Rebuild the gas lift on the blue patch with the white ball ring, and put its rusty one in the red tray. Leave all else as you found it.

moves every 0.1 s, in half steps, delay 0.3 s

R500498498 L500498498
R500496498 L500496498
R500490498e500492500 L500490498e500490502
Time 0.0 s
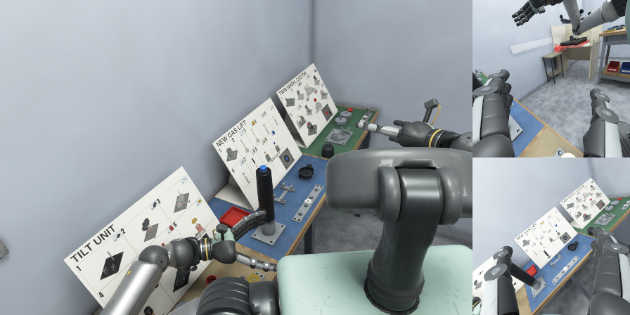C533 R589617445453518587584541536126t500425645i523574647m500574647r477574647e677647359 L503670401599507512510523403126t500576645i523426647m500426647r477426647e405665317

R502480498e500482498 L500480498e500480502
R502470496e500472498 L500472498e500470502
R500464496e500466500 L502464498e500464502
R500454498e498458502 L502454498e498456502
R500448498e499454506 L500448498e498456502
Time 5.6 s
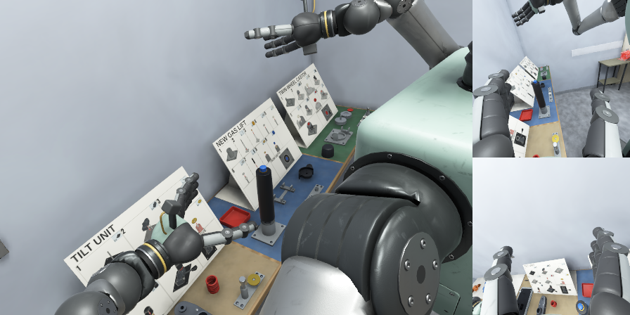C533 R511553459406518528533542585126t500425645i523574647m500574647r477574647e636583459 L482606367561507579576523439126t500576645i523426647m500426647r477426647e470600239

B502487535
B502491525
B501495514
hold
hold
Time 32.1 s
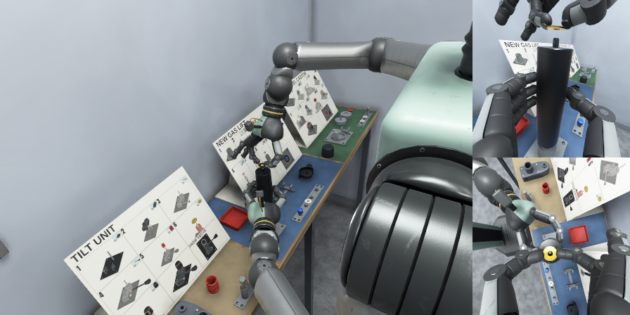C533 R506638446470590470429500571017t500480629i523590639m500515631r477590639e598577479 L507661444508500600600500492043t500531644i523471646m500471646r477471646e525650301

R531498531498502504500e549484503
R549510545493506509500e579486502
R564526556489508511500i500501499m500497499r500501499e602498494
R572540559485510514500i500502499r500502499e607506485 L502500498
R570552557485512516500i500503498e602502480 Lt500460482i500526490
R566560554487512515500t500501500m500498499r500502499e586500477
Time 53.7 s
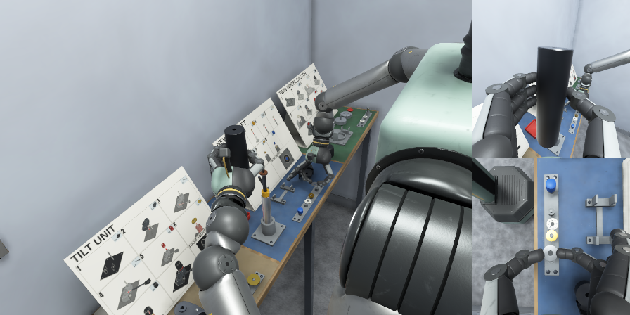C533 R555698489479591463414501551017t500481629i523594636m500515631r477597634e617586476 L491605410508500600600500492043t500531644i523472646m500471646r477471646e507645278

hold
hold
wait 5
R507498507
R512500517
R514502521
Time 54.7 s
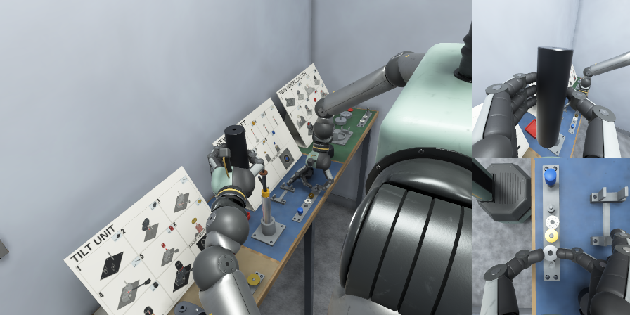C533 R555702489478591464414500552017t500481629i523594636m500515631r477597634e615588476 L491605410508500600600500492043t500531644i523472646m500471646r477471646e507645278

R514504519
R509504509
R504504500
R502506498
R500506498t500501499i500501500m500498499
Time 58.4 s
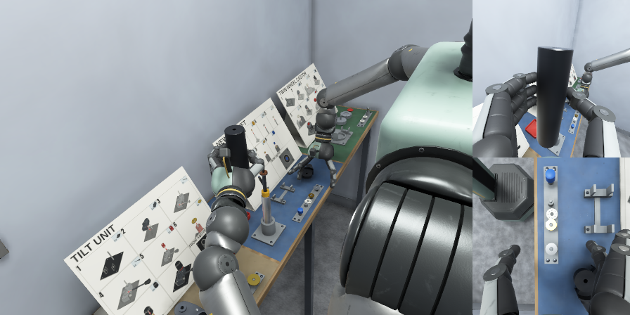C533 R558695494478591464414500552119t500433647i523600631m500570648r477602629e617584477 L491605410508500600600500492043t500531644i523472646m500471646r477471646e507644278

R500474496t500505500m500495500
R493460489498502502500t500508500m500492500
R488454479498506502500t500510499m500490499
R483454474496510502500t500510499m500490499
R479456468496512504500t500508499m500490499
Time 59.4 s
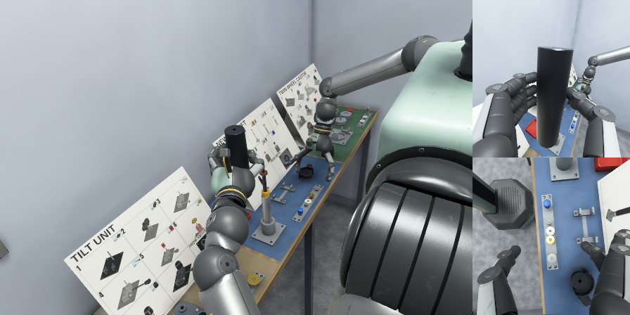C533 R553681487472589463419499559097t500440645i523600632m500555646r477602629e626578476 L491605410508500600600500492043t500531644i523472646m500471646r477471646e507644278

R476458466494512505500t500508500m500489500
R476458466494512505500t500509500m500489500
R476458466494512505500t500509500m500488500
R479458468496512504500t500509500m500489500
R478458466496512504500t500509500m500495500
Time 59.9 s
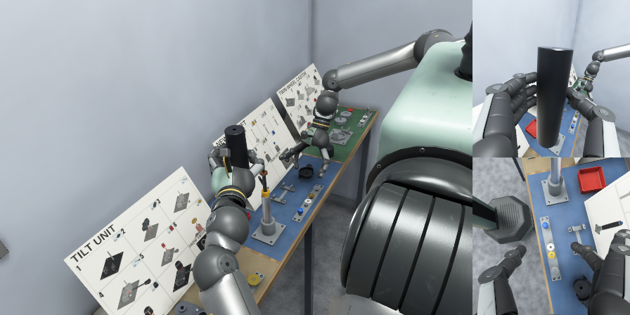C533 R546670479464586464427499569071t500449645i523600632m500539647r477602629e632575475 L491605410508500600600500492043t500531644i523472646m500471646r477471646e507644278

R476456466494512505500t500509500m500496500
R478458466494512505500t500510500
R477458468496512504500t500511500
R475460468496512504500t500502499m500496499r500500501
R471462469496510504500t500502499i500501499m500496499r500498502
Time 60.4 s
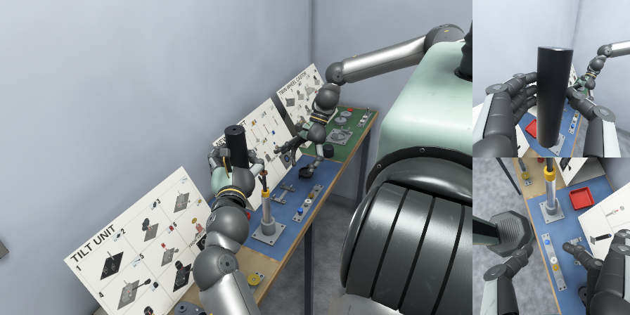C533 R539659471457583465436499577047t500462645i523600632m500526647r477602629e637572473 L491605410508500600600500492043t500531644i523472646m500471646r477471646e507644278

R469462469496506502500t500503500i500503497m500500499r500500501
R465462469500498500500t500505500m500502500
R461464472504488498500t500505500e455504517
R459468472504484496500t500501500i500503497m500497500e440500522
R457470474503484494500t500501500i500501499r500499501e432506521
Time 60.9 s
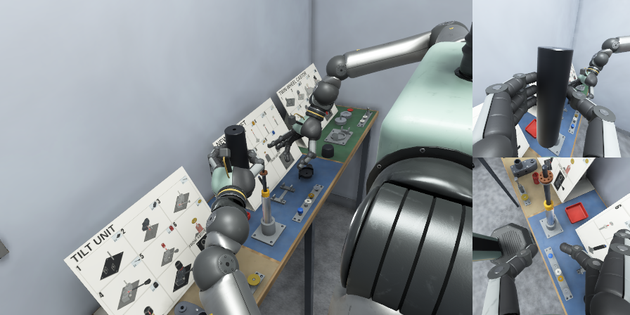C533 R532648463451580467444500583035t500469645i523599633m500522646r477602630e638571473 L491605410508500600600500492043t500531644i523472646m500471646r477471646e507644278

R455472474505484493500t500501500i500504497m500499500r500502498e429508517
R457474472504484496500t500502500m500503501e431502515
R457480470502488498500e439502510
R458490466500492500500t500501500
R460504462498496504500
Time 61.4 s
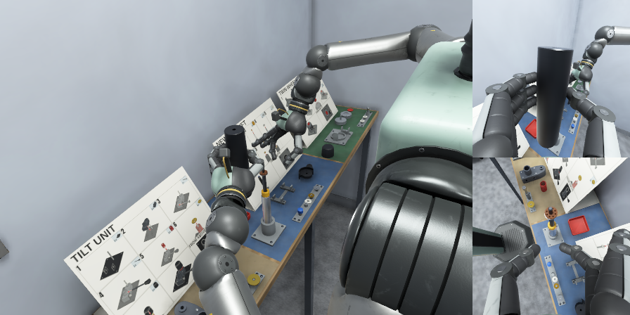C533 R520640457459584463433500575030t500473645i523598633m500521646r477601631e623572478 L491605410508500600600500492043t500531644i523472646m500471646r477471646e508644278

R464512463496500504500
R479516474496502504500
R491514487
R499510494
R500502496
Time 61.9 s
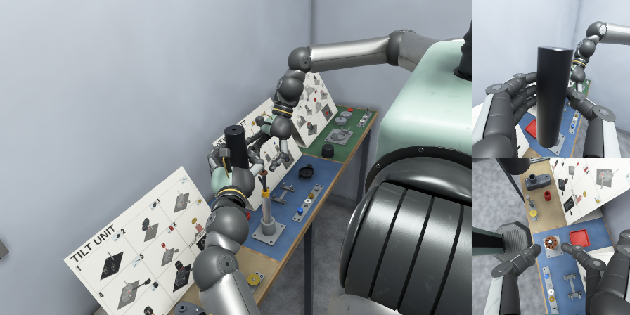C533 R509640449461583460429500570032t500474645i523602629m500524647r477601631e611574479 L491605410508500600600500492043t500531644i523472646m500471646r477471646e508644278

hold
hold
hold
R502502496
R502506496
hold
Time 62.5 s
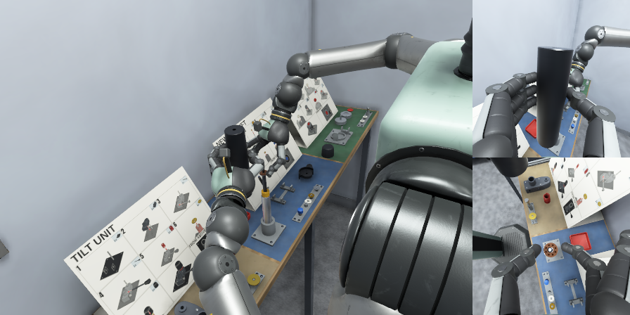C533 R507642447460582460429500571032t500474645i523602629m500524647r477601631e610576479 L491605410508500600600500492043t500531644i523472646m500471646r477471646e508644278

hold
Rt500502500m500498500r500502498
Rt500505500m500494500
Rt500505500
Rt500505500m500495500
Ri500499501m500496499r500502498
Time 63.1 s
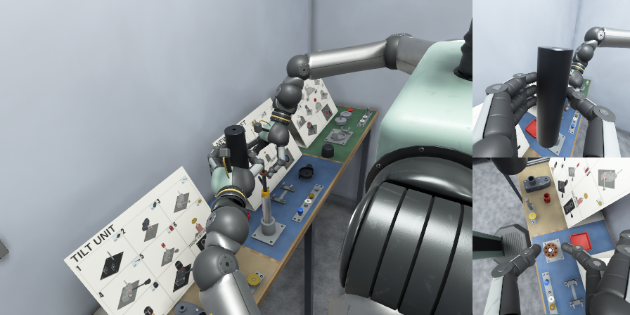C533 R507643447460582460429500571031t500475645i523602629m500524647r477601631e610576479 L491605410508500600600500492043t500531644i523472646m500471646r477471646e508644278

Ri500497502m500496498r500500499
Rt500503499i500497503m500495498r500499500
Ri500496503m500496499
Ri500496503m500497500r500502499
R500488498i500497502
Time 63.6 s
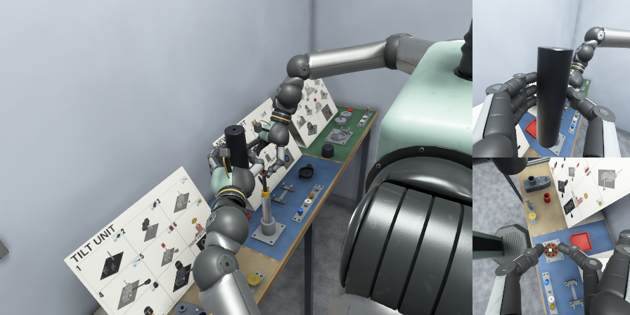C533 R507643447460582460429500571020t500479645i523601630m500518647r477599632e610576479 L491605410508500600600500492043t500531644i523472646m500471646r477471646e508644278

R500478498i500498502
R502468498
R500464500r500499501
R495468511i500501499
R490476523
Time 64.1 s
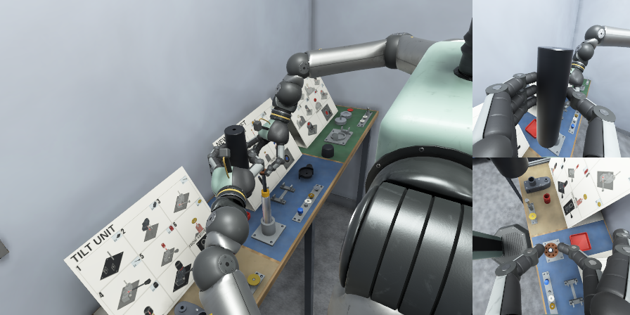C533 R507641447460582460429500571020t500480645i523597634m500518647r477598633e610575479 L491605410508500600600500492043t500531644i523472646m500471646r477471646e508644278

R489486527i500502498r500500499
R492492523i500499500
R497496510
hold
hold
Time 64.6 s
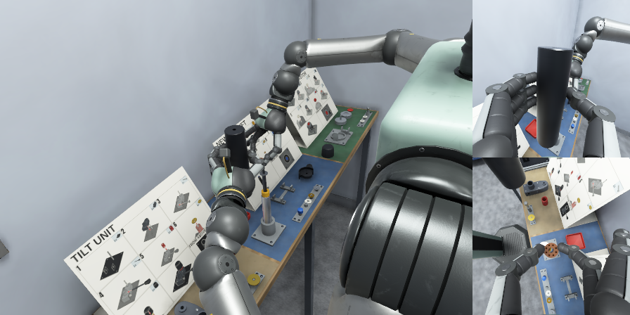C533 R506634452459582460429500571020t500480645i523597634m500518647r477597634e609573480 L491605410508500600600500492043t500531644i523472646m500471646r477471646e508644278

R502498498
hold
hold
hold
hold
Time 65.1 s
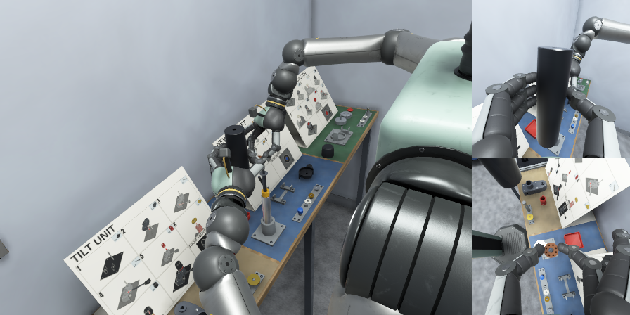C533 R505634453459582460429500571020t500480645i523595635m500518647r477594637e608573480 L491605410508500600600500492043t500531644i523472646m500471646r477471646e508644278

R492500501502500500500
R481502506504498500500
R461508514508494499500
R442514520514492499500e422492500
R428526525520488498500
R424538526522488498500
R439562516522488496500
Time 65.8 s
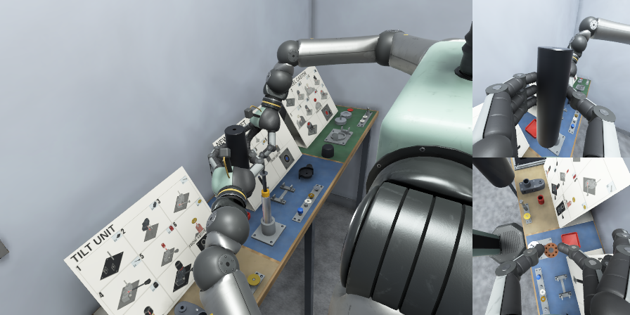C533 R501635456461583461428498569020t500480645i523595635m500518647r477594637e603573480 L492605410508500600600500492043t500531644i523472646m500471646r477471646e508644278

R462582506521490494500
R480596498519492494500
R489598495518492494500
R491598493518492496500e456528480
R489598493518492496500e455530476
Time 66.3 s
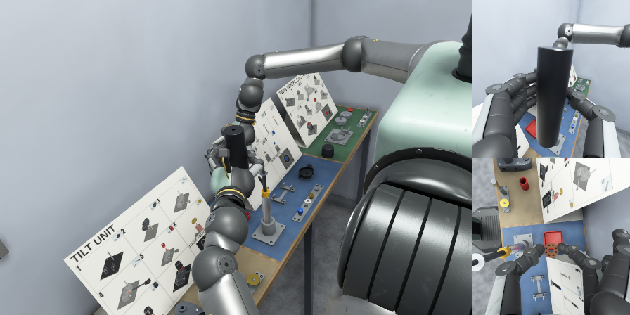C533 R484650462468591473420490559020t500480645i523595635m500518647r477594637e580574476 L491605410508500600600500492043t500531644i523472646m500471646r477471646e507645278

R489596491518492494500
R491592491516492494500
R493576495512494497500
R498560496508496499500
R502540498506498499500
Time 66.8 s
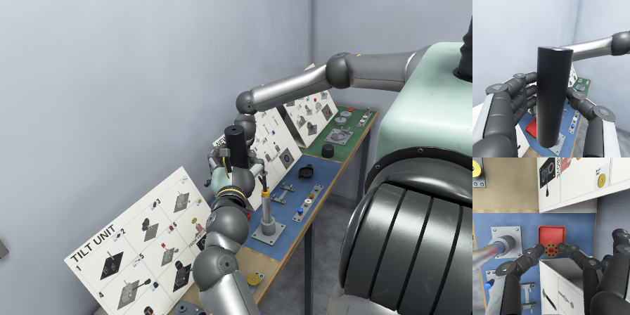C533 R481677461476596485415486551020t500480645i523595635m500518647r477594637e568583470 L491605410508500600600500492043t500531644i523472646m500471646r477471646e508644278

R502526498
R502510500
R502502498
hold
hold
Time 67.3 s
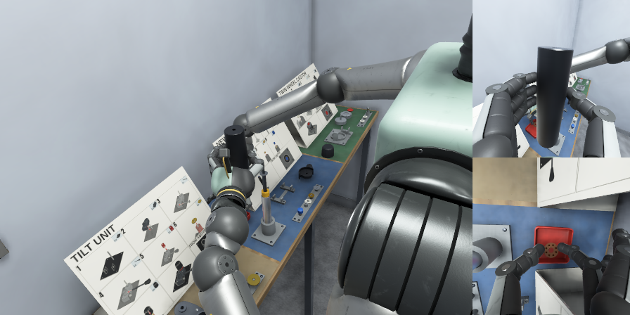C533 R480692461478597491413485547020t500480645i523595635m500518647r477594637e563591465 L491605410508500600600500492043t500531644i523472646m500471646r477471646e508645278

hold
R498504500
R494512501
R488522501
R484530506
R486530503
R490524503500500502500
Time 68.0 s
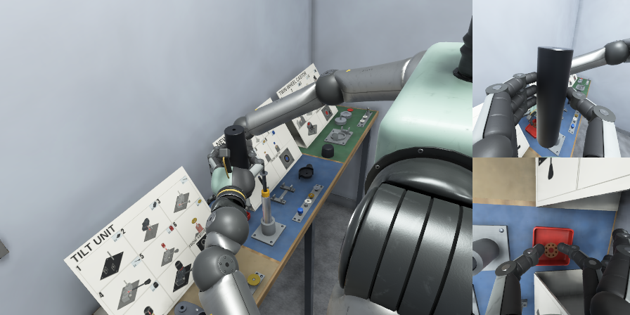C533 R479694461478597491413485547020t500480645i523595635m500518647r477594637e561592464 L491605410508500600600500492043t500531644i523472646m500471646r477471646e508645278

R494516501
R500512500t500501500i500500501m500497499r500504497
R500506498m500499500r500501499
Rt500499500i500499500m500501500r500499500
Ri500502498r500499501
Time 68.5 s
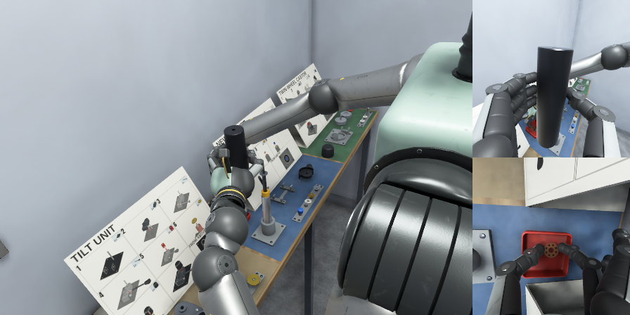C533 R475702462478597491413485547020t500480645i523595635m500518647r477594637e556596459 L491605410508500600600500492043t500531644i523472646m500471646r477471646e508645278

Rt500499500i500501499m500501500r500497502
Rt500498500m500501500
Rt500496500i500501499m500503500r500499500
Rt500496500i500503498m500504500
Ri500502498r500506496
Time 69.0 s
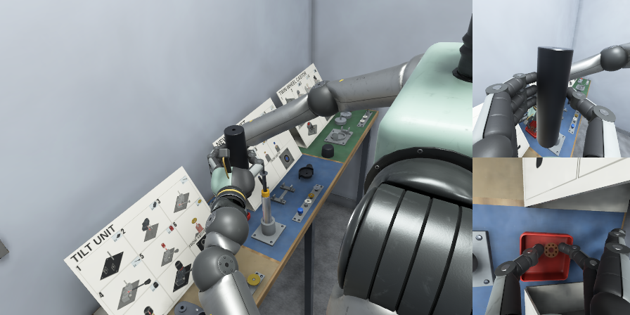C533 R475703462478597491413484547022t500479645i523594636m500519647r477594636e556596459 L491605410508500600600500492043t500531644i523472646m500471646r477471646e508645278

Rt500498500i500503497
Rt500498500i500502498
hold
Rt500498500
Rm500502500
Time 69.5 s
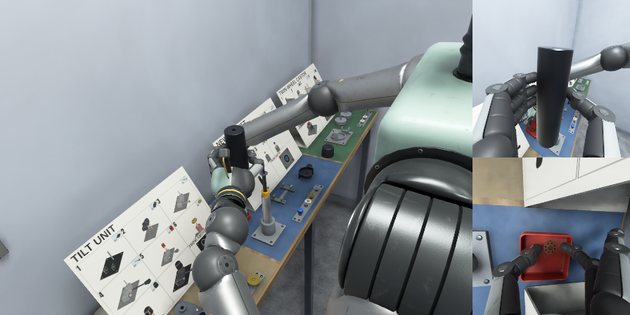C533 R475703462478597491413484547029t500475645i523592638m500522647r477591638e556596459 L491605410508500600600500492043t500531644i523472646m500471646r477471646e508645278

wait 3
R504500500
hold
hold
Rm500501500
Rt500499500
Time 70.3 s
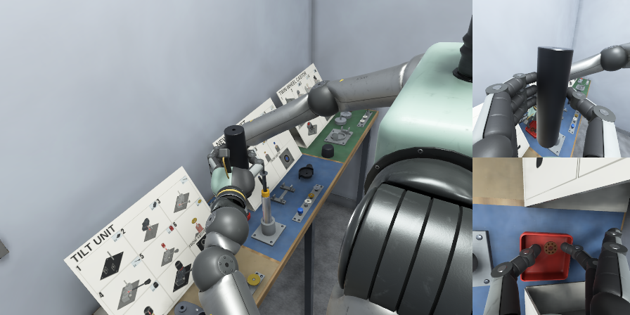C533 R475703462478597491413484547032t500474645i523591639m500523647r477594637e556596459 L491605410508500600600500492043t500531644i523472646m500471646r477471646e508645278

Rt500499500
R504494500t500499500
R506484497t500500501
R512468495t500501500i500505496r500502498e512480517
R521452492i500507495r500505496e521474528
R525438491498502500500t500500499i500507494e531468533
R523424494492504503500t500499500r500507494
R518412498488506503500i500505496r500504496
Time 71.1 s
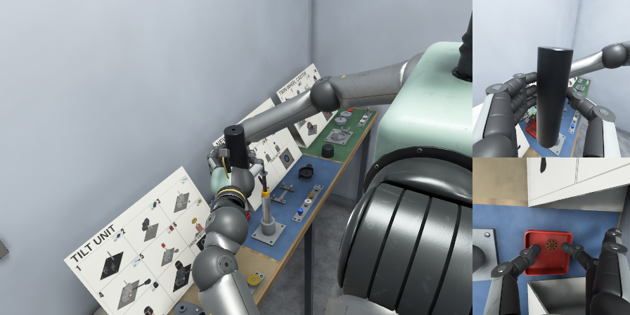C533 R477698462478597491413484547032t500474645i523591638m500524647r477593637e558594461 L491605410508500600600500492043t500531644i523472646m500471646r477471646e508644278

R514400503486506503500r500504496
R512396503484508506500i500504497
R512394503482508506500i500504496r500507493
R514392503482508506500i500504496e534456523
R512392503484508506500
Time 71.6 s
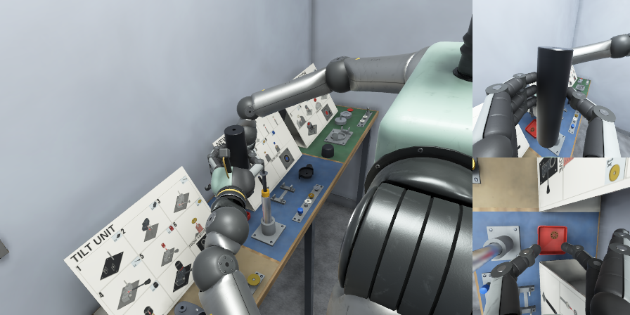C533 R481676461474595484416486552033t500474645i523598634m500524647r477597634e569585471 L491605410508500600600500492043t500531644i523472646m500471646r477471646e508644278

R523402506484508504500i500502498r500504496
R541418510486510503500r500504496
R562454514492512503500i500505496
R580506516500512500500r500504496
R590538517502514498500i500507494
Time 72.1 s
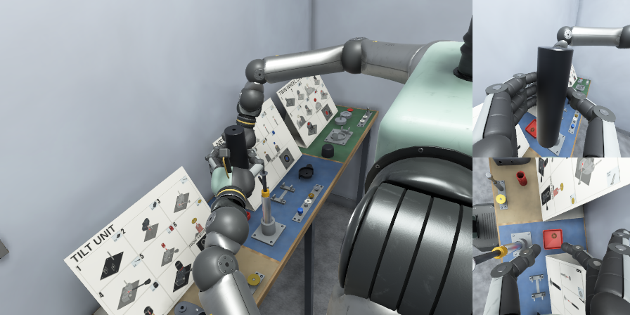C533 R486649463467590473421490561033t500474645i523597634m500524647r477599633e581575477 L491605410508500600600500492043t500531644i523472646m500471646r477471646e508644278

R596540516500516496500i500503497
R598528514497516494500
R604520512493518493500r500504496
R598512510491518495500
R587508509491518495500
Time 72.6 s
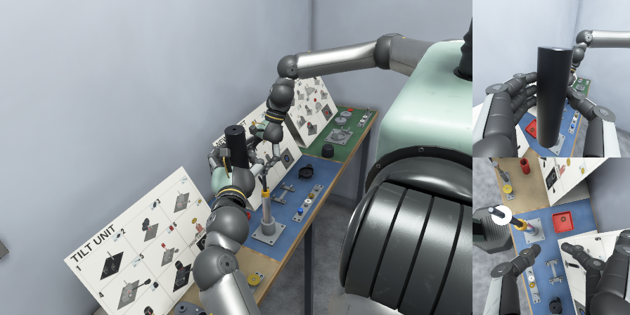C533 R509652467465591476430491571033t500474645i523602630m500524647r477598633e604575479 L491605410508500600600500492043t500531644i523472646m500471646r477471646e508644278

R567504507493514495500
R543502504496508496500r500504496
R522500500498504498500
hold
Rr500506494
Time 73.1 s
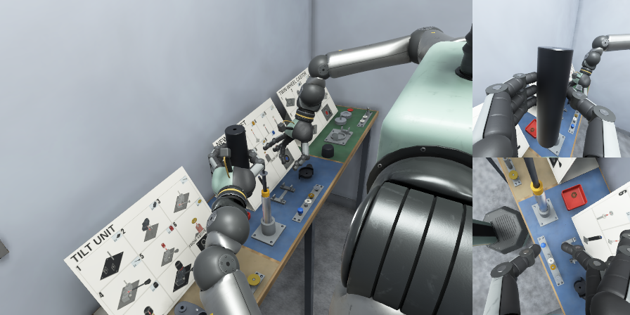C533 R531655470465591476442499581033t500474645i523602629m500524647r477598633e627573477 L492605410508500600600500492043t500531644i523472646m500471646r477471646e508644278

hold
Rr500504496
Rr500504496
hold
Rr500504496
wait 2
R500498496
Rr500504496
hold
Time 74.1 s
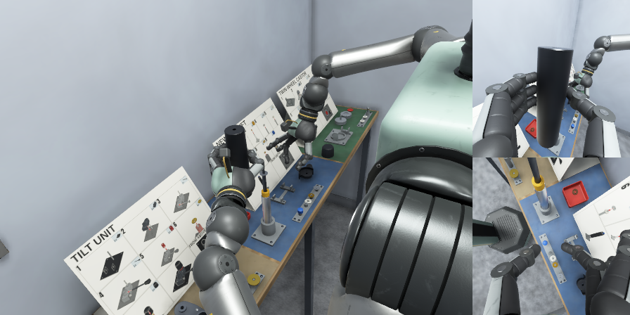C533 R533655470465591476443500582033t500474645i523602629m500524647r477598633e629573476 L491605410508500600600500492043t500531644i523472646m500471646r477471646e508644278

hold
Rt500498501m500503500
Rt500486504m500515503r500504496
Rt500472505m500532504
Rt500461501m500542500r500502498
Rt500465497m500535496
hold
Rt500485496m500508497
hold
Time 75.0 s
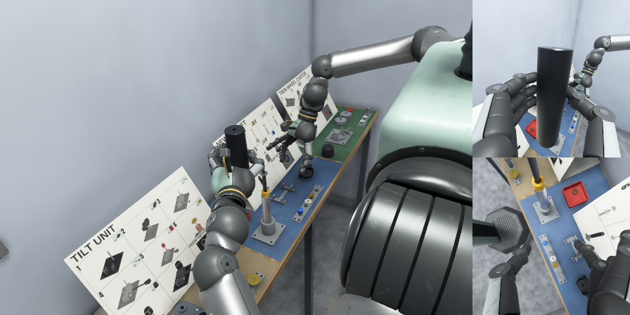C533 R533655470465591476442500582086t500450650i523602629m500554651r477597634e629573476 L491605410508500600600500492043t500531644i523472646m500471646r477471646e508644278

Rr500504497
R502500498t500501499m500498500r500507494
R506508499502500498500t500505500m500494500
R510520503504500496500t500508500m500491500
R517534506505500493500t500510500m500490500e490502503
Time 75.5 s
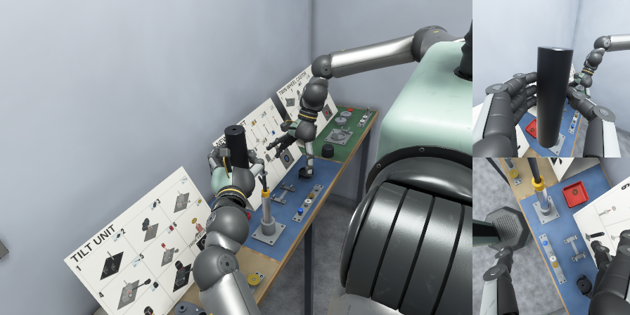C533 R533655470465591476442500582126t500425645i523602629m500574646r477596635e629573476 L491605410508500600600500492043t500531644i523472646m500471646r477471646e508644278

R521546510507500491500t500510500m500490500
R521548510507500491500t500508500m500490500
R521550510507500489500t500506500m500490500
R521548512509500489500t500506499m500489500
R523548510509500491500t500506499m500489499
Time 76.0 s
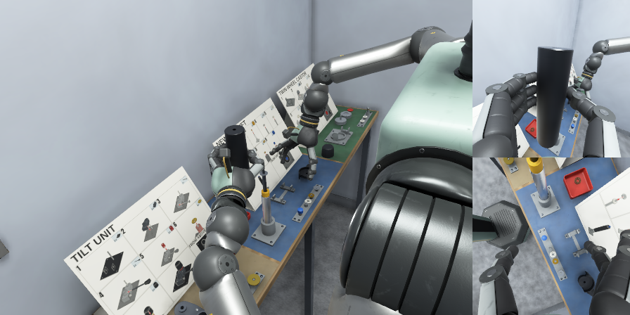C533 R536663472470593479442500582107t500436646i523602629m500561647r477601631e628574476 L491605410508500600600500492043t500531644i523472646m500471646r477471646e507645278

R523548510507500491500t500507499m500489494 Li500525492
R523550510507500491500t500508500m500489490
R519550510507500491500t500509500m500489487
R519548508507500491500t500509497m500490489
R515540507507500491500t500509494m500490494
